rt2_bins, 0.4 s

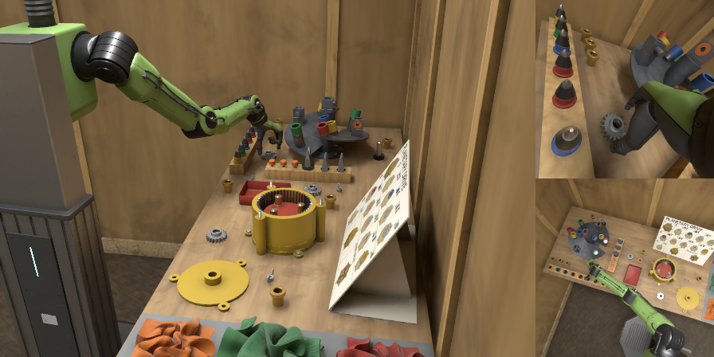R 652 -410 40, 1 3 -100, 78 -62 -1, 47, tips 15 4 125, 15 89 126, 7 43 74, -10 40 66. Base. Camera -1075 -864 782, 87 23 -44, 25 -97 -2

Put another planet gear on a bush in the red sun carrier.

0 128 128 111 129 127 132 131 128 128 128 128 128 128 128 128 128 128 128 128 128 128 128
